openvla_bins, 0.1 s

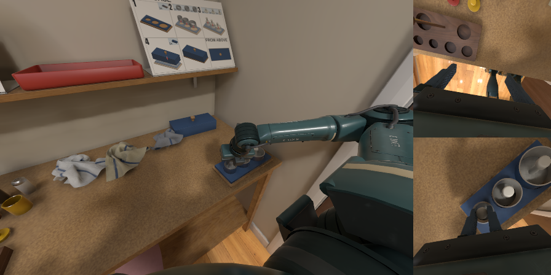R 101 99 570, -5 50 87, 99 -6 9, 23. L -460 184 194, 0 81 58, 85 -30 43, 110. Base. Head -32 36. Camera 520, 0 -81 -58

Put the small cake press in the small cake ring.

128 130 129 128 128 128 46 128 128 128 128 128 128 255 128 128 128 128 128
